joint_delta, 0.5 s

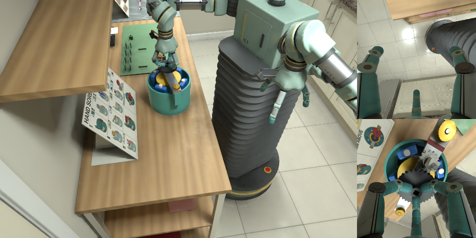R joints 90 33 -74 111 -134 134 42, 448 -138 1086, 0 -2 -100, -98 22 0, 18, tips 0 -18 131, 14 9 131, -15 8 131. L joints 101 73 -58 133 -127 162 -93, 276 346 1188, 0 0 -100, 1 -100 0, 142, tips 0 82 147, 71 -41 147, -71 -41 147. Torso joints 417. Base. Camera 823 716 1780, -29 -59 -75, -88 47 -3

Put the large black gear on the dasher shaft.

R493500499502496495504485t500517487i476485476m524486477 L501500500500499500500500t500500500i500500500m500500500 B500500500
